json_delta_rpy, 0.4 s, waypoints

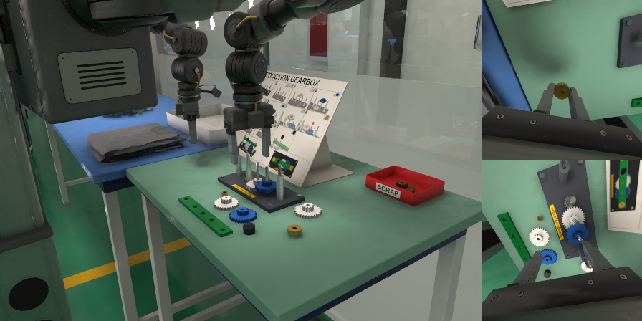R 400 -76 919, 1 0 -100, 99 -15 1, 77. L 421 234 894, 0 0 -100, -49 -87 0, 28. Base. Camera -143 -775 1220, 56 76 -33, 80 -60 -5

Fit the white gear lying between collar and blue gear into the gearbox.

{"right": {"position": {"x": -63.5, "y": 15.6, "z": -56.0}, "rotation": {"roll": -0.3, "pitch": 0.2, "yaw": 3.0}}, "left": {"position": {"x": -0.7, "y": -0.4, "z": 0.0}, "rotation": {"roll": 0.0, "pitch": -0.1, "yaw": -0.1}, "grip": 0.00}, "base": {"forward": 0.2, "left": 0.0, "turn_left": 0.0}}
